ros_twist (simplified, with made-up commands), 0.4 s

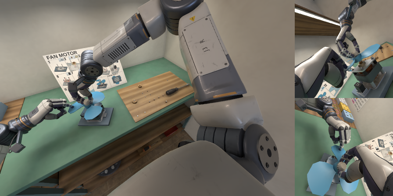R 553 5 145, -1 1 -100, 69 72 0, 23, tips 15 26 124, 24 64 125, 6 64 125, -10 43 56, -22 42 51. L 582 81 123, 16 -80 -57, -11 56 -82, 0, tips 21 -44 81, 17 -51 123, 6 -44 75, -10 -40 66, -22 -39 60. Base. Camera 114 -48 512, 55 -40 -73, -59 -81 0

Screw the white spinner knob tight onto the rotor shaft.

right_twist: {linear: {x: 0.002, y: -0.002, z: -0.003}, angular: {x: 0.00, y: 0.00, z: -1.26}}
right_gripper: {position: 0.009}
right_thumb: {thumb_x: 0.000, thumb_y: 0.000, thumb_z: 0.000}
right_index: {index_x: 0.000, index_y: 0.000, index_z: 0.000}
right_middle: {middle_x: 0.000, middle_y: 0.000, middle_z: 0.000}
right_ring: {ring_x: 0.000, ring_y: 0.000, ring_z: 0.000}
right_little: {little_x: 0.000, little_y: 0.000, little_z: 0.000}
left_twist: {linear: {x: 0.000, y: 0.000, z: 0.000}, angular: {x: 0.00, y: 0.00, z: 0.00}}
left_gripper: {position: 0.000}
left_thumb: {thumb_x: 0.000, thumb_y: 0.000, thumb_z: 0.000}
left_index: {index_x: 0.000, index_y: 0.000, index_z: 0.000}
left_middle: {middle_x: 0.000, middle_y: 0.000, middle_z: 0.000}
left_ring: {ring_x: 0.000, ring_y: 0.000, ring_z: 0.000}
left_little: {little_x: 0.000, little_y: 0.000, little_z: 0.000}
cmd_vel: {linear: {x: 0.000, y: 0.000}, angular: {z: 0.000}}
